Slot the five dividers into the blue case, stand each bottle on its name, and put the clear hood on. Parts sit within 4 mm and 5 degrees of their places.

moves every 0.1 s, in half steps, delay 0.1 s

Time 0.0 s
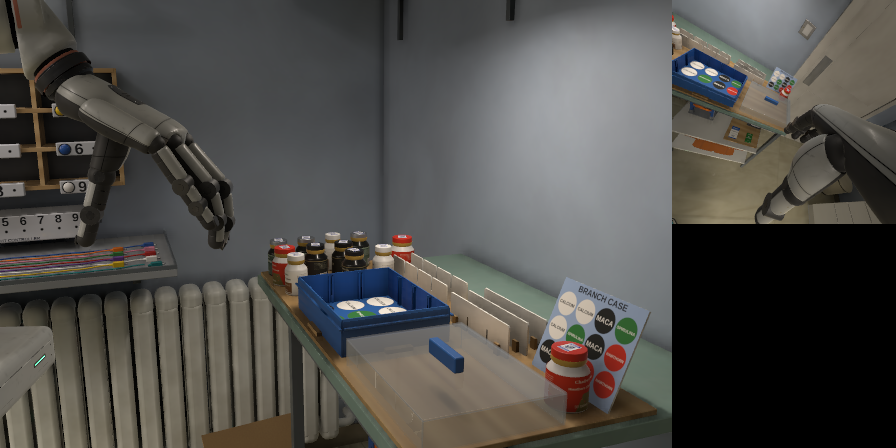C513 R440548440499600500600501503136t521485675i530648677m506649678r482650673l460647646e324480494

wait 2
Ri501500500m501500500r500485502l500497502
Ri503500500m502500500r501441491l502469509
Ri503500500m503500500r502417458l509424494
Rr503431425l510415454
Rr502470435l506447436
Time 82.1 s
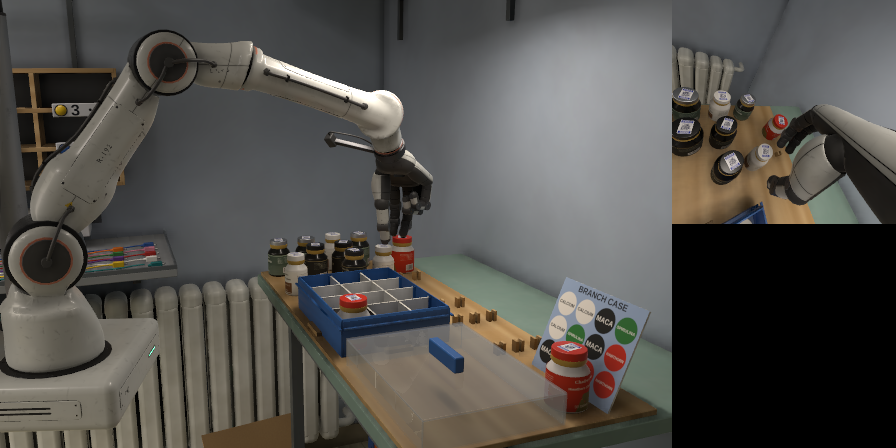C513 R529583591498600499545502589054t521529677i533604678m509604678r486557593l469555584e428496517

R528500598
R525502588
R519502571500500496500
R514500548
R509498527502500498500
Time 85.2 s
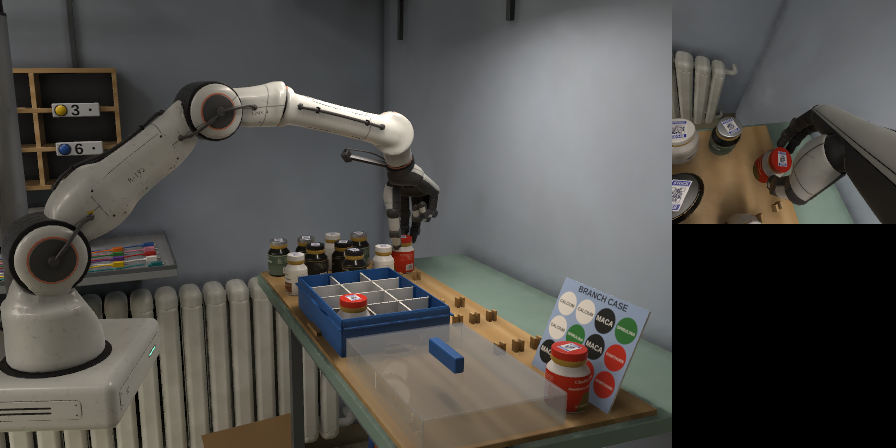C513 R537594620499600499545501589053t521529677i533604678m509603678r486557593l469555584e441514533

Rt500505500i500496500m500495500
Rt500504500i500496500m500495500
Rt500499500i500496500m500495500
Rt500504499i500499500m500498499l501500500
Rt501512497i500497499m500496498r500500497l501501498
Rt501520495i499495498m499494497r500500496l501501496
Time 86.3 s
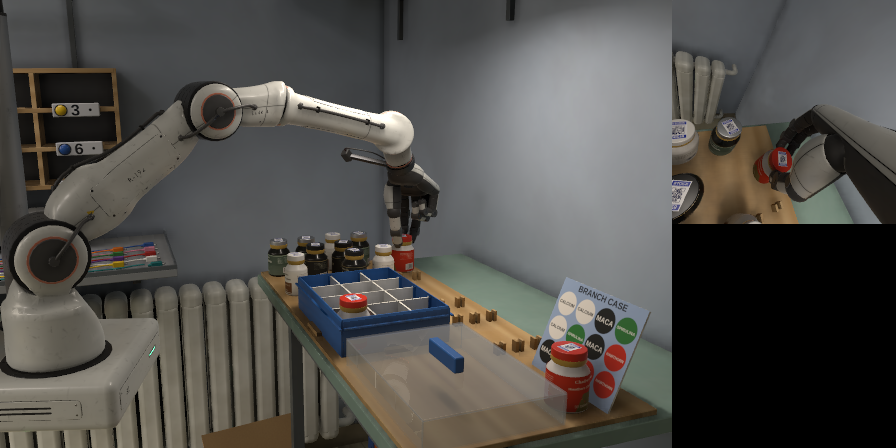C513 R537593620499600499545501589039t522537676i533599678m508597678r486557587l470557578e441514533

R497414496
R493398489i499491498r500501496l500501497
R489400474
R479432445r500501497l500501497
R466470415
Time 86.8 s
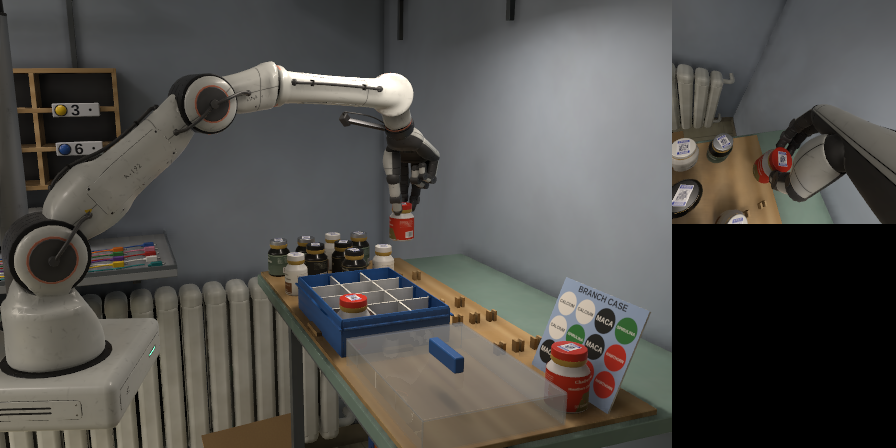C513 R536571617500600499545501589039t522537676i533598678m508597678r486558582l469559574e438510530

R458492398m500491497r499502498
R457496394
R457500394
R459500394
R459500394
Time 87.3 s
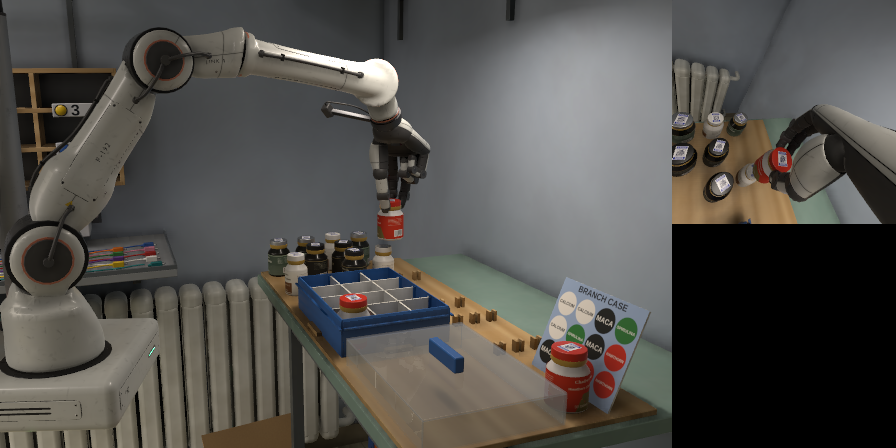C513 R527567592500600500545500589039t522537676i533598678m509597678r486560579l469559572e423492515

R457500394
R457500394
R459498394
R457500392
R457500394
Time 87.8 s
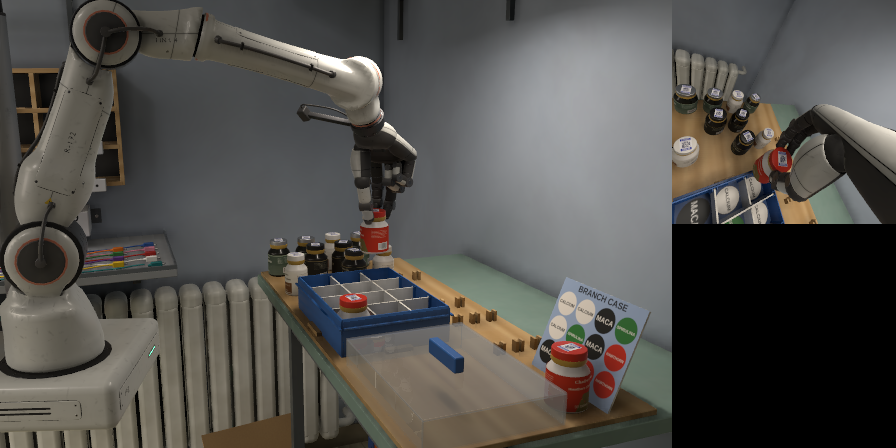C513 R516567564500600501545499589039t522537676i533598678m509597678r486560579l469559572e408483503

R457500392
R459498394
R461500396
R462500402
R468500417
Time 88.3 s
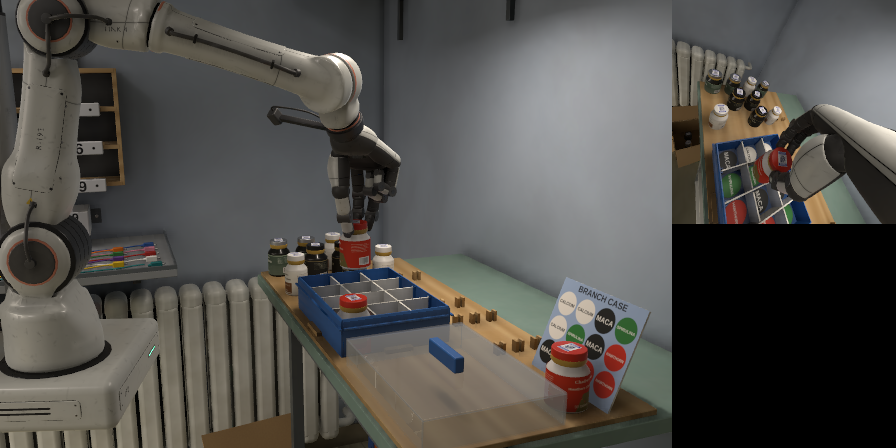C513 R505567536501600501545499589039t522537676i533598678m509597678r486560579l469559572e394480496

R474500432
R482502453
R488500470
R494500485
hold
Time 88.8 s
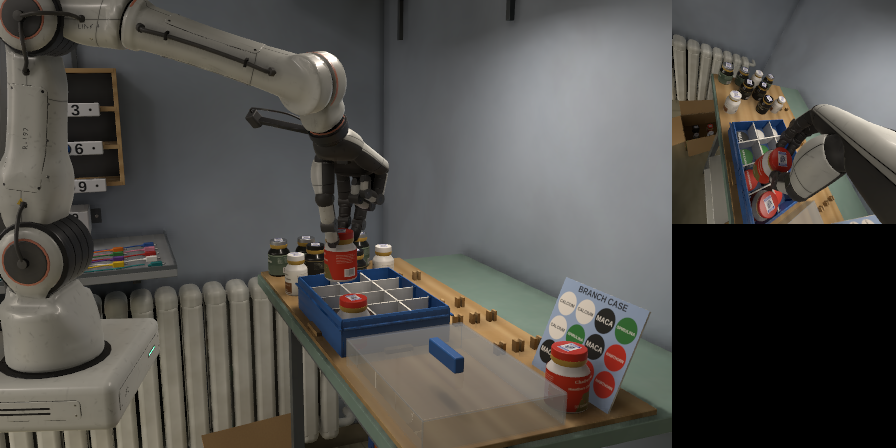C513 R499567520500600500545500589039t522537676i533598678m509597678r486560579l469559572e388479494

hold
hold
hold
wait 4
R500500500
hold
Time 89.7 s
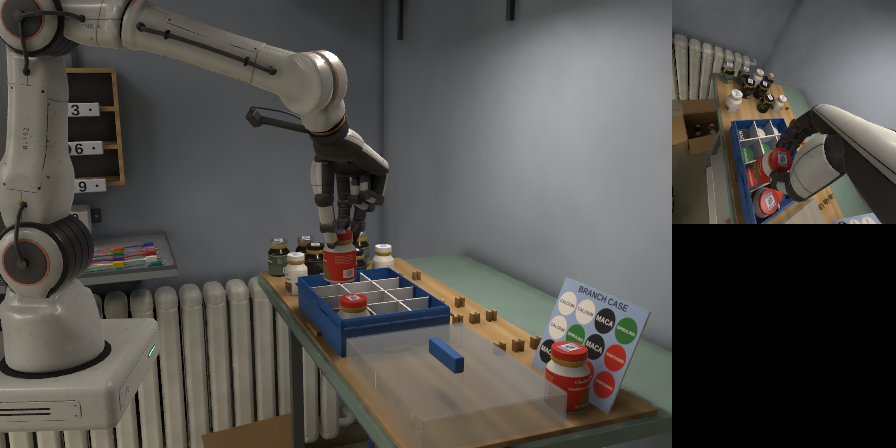C513 R498568520499600500545501589039t522537676i533598678m509597678r486560579l469559572e388479494

hold
hold
R498508498
R498522498
R498536498
R500544498
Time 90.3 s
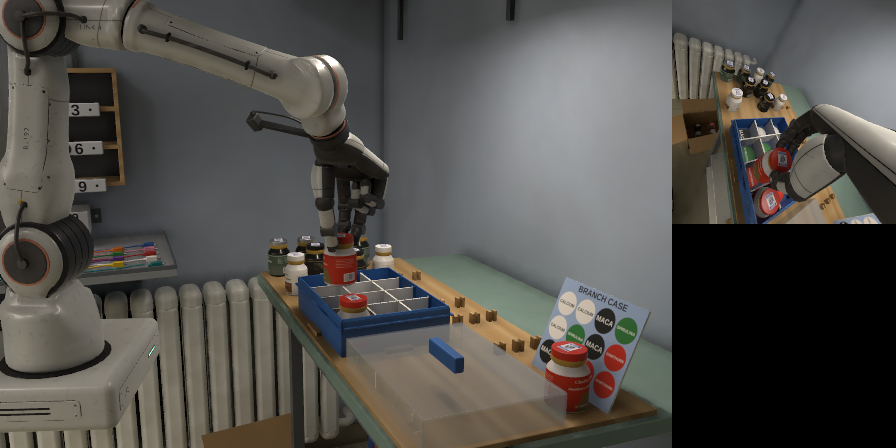C513 R499570520499600500545501589039t522537676i533598678m509597678r486560579l469559572e389479494

R500542498
R500536498
R498542500
R498552500
R498548498t500517496r500501500
